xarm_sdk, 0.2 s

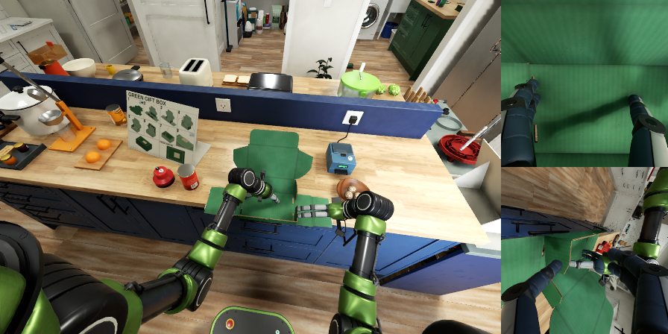R 486 -138 1023, 5 88 -47, -39 45 80, 67, tips 0 -42 145, 12 42 146, -12 42 146. L 585 30 928, 29 1 -96, -6 -100 -3, 126, tips 0 75 146, 12 -74 147, -12 -74 147. Base. Head 8 50. Camera 108 10 1711, 64 9 -77, 14 -99 0
right.set_servo_cartesian([485.7, -137.9, 1022.7, 120.7, 21.6, -170.8])
right.set_gripper_position(451)
right.move_thumb(0.0, -42.2, 145.5)
right.move_index(11.5, 41.8, 146.5)
right.move_middle(-11.5, 41.8, 146.5)
left.set_servo_cartesian([584.5, 30.2, 928.4, -178.4, -16.8, -4.0])
left.set_gripper_position(850)
left.move_thumb(0.0, 75.1, 145.7)
left.move_index(11.5, -74.1, 146.5)
left.move_middle(-11.5, -73.7, 146.6)
base.move(0.0, 0.0, 0.0)
head.move(8.0, 50.0)

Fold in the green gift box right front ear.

right.set_servo_cartesian([470.1, -149.0, 1037.8, 132.6, 31.3, -164.4])
right.set_gripper_position(417)
right.move_thumb(0.0, -39.3, 145.5)
right.move_index(11.5, 40.6, 146.5)
right.move_middle(-11.5, 40.6, 146.5)
left.set_servo_cartesian([582.0, 37.3, 930.8, -176.7, -19.0, -4.0])
left.set_gripper_position(766)
left.move_thumb(0.0, 69.2, 148.1)
left.move_middle(-11.5, -69.2, 148.5)
